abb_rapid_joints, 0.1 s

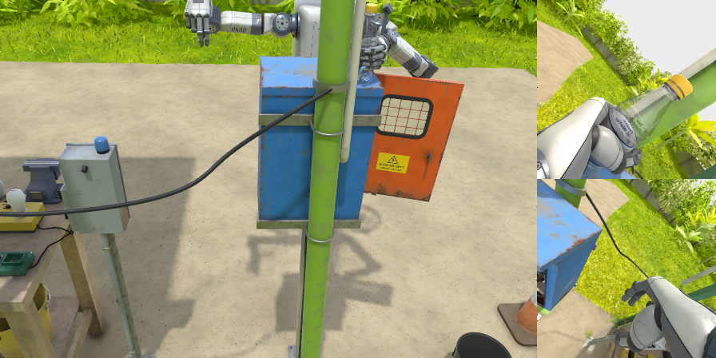R joints 24 91 28 90 92 -104 1, 337 -453 1572, 2 1 -100, 100 0 2, 49, tips 15 15 124, 24 79 126, 6 79 125, -10 40 66, -21 39 59. L joints 67 31 -48 107 22 -46 133, 568 -18 1616, 40 -92 2, -91 -40 -3, 27, tips 17 -16 124, 21 -63 123, 4 -53 125, -12 -60 121, -27 -92 108. Torso joints 938. Camera 1777 -324 2029, -82 5 -57, 4 100 3
T_ROB_R: MoveAbsJ [24.4,91.0,27.8,90.3,91.8,-104.0,1.3], vmax, fine, tool0;
T_ROB_R: g_MoveTo 49.1;
T_ROB_R: Set_thumb [14.8,14.9,124.2];
T_ROB_R: Set_index [23.6,79.0,125.6];
T_ROB_R: Set_middle [6.0,79.1,125.3];
T_ROB_R: Set_ring [-9.8,39.8,65.5];
T_ROB_R: Set_little [-21.3,39.3,59.2];
T_ROB_L: MoveAbsJ [66.9,30.9,-48.2,107.3,22.1,-45.7,132.9], vmax, fine, tool0;
T_ROB_L: g_MoveTo 26.6;
T_ROB_L: Set_thumb [16.6,-16.5,123.5];
T_ROB_L: Set_index [20.7,-63.0,123.0];
T_ROB_L: Set_middle [4.1,-53.1,124.8];
T_ROB_L: Set_ring [-11.8,-59.8,120.9];
T_ROB_L: Set_little [-26.6,-91.5,108.2];
Set_torso [937.7];

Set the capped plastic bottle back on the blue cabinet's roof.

T_ROB_R: g_MoveTo 49.3;
T_ROB_R: Set_thumb [14.8,15.0,124.2];
T_ROB_R: Set_index [24.5,79.4,126.4];
T_ROB_R: Set_middle [6.0,79.3,125.3];
T_ROB_R: Set_ring [-9.9,40.0,65.4];
T_ROB_R: Set_little [-20.7,39.6,59.4];
T_ROB_L: MoveAbsJ [66.5,30.7,-48.2,107.3,21.8,-45.7,133.2], vmax, fine, tool0;
T_ROB_L: g_MoveTo 81.1;
T_ROB_L: Set_thumb [15.0,12.3,121.6];
T_ROB_L: Set_index [20.7,-97.5,124.6];
T_ROB_L: Set_middle [4.1,-95.9,124.3];
T_ROB_L: Set_ring [-12.8,-92.1,122.6];
T_ROB_L: Set_little [-27.6,-107.0,100.1];
